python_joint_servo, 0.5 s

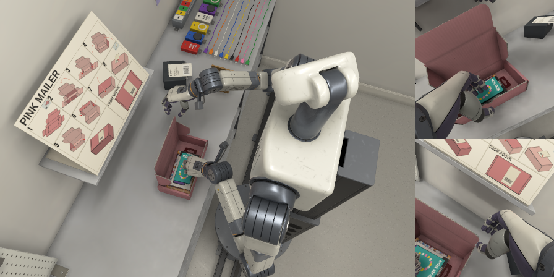R joints 11 30 -25 130 21 -79 38, 473 -126 1037, 10 23 -97, 98 13 13, 31, tips 15 25 124, 21 70 125, 4 72 125, -12 71 122, -27 73 109. L joints -10 14 -48 118 -19 -66 57, 335 -15 868, 0 -27 -96, -100 1 0, 44, tips 15 -18 125, 21 -77 126, 4 -77 125, -13 -76 121, -28 -78 110. Torso joints 842. Base. Camera 164 411 2122, 13 -40 -91, -94 -33 1
right.servo_j([0.196, 0.529, -0.435, 2.277, 0.368, -1.373, 0.661])
right.gripper.move(0.031)
right.move_thumb(0.015, 0.025, 0.124)
right.move_index(0.021, 0.070, 0.125)
right.move_middle(0.004, 0.072, 0.125)
right.move_ring(-0.012, 0.071, 0.122)
right.move_little(-0.027, 0.073, 0.109)
left.servo_j([-0.179, 0.245, -0.834, 2.060, -0.329, -1.158, 0.992])
left.gripper.move(0.044)
left.move_thumb(0.015, -0.018, 0.125)
left.move_index(0.021, -0.077, 0.126)
left.move_middle(0.004, -0.077, 0.125)
left.move_ring(-0.013, -0.076, 0.121)
left.move_little(-0.028, -0.078, 0.110)
torso.move(0.842)
base.move(0.000, 0.000, 0.000)

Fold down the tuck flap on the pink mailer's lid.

right.servo_j([0.196, 0.529, -0.439, 2.279, 0.362, -1.374, 0.658])
right.gripper.move(0.032)
right.move_thumb(0.015, 0.023, 0.125)
right.move_index(0.021, 0.070, 0.126)
right.move_middle(0.004, 0.070, 0.125)
right.move_ring(-0.012, 0.072, 0.122)
right.move_little(-0.027, 0.074, 0.109)
left.servo_j([-0.274, 0.367, -0.731, 2.149, -0.268, -1.065, 1.059])
left.gripper.move(0.066)
left.move_thumb(0.015, -0.004, 0.125)
left.move_index(0.021, -0.089, 0.126)
left.move_middle(0.004, -0.089, 0.125)
left.move_ring(-0.013, -0.089, 0.122)
left.move_little(-0.027, -0.089, 0.109)
